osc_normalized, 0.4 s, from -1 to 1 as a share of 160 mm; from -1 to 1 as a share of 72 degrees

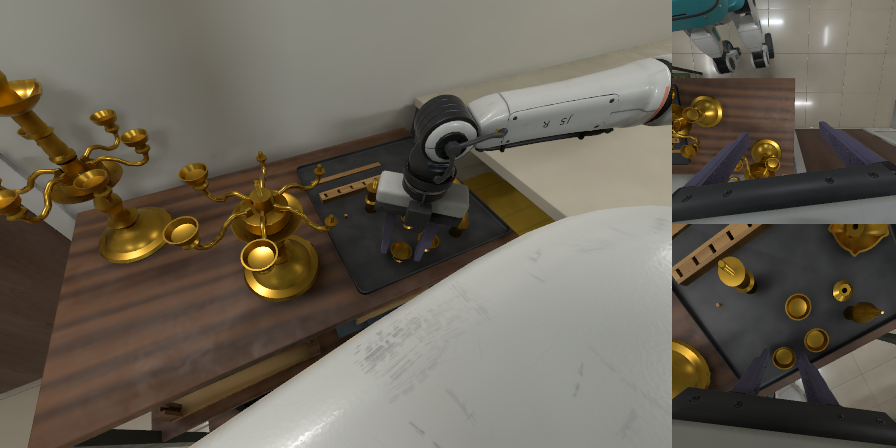R 309 -300 37, 0 1 -100, -74 -68 0, 53. L 450 260 324, 0 0 -100, 0 100 0, 128. Base. Head -32 52. Camera 134 -40 476, 53 -33 -78, -53 -85 0

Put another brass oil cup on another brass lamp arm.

[0.001, -0.001, -0.032, 0.000, 0.000, 0.000, 0.17, 0.000, 0.000, 0.000, 0.000, 0.000, 0.000, -1.00, 0.000, 0.000, 0.000, 0.000, 0.000]
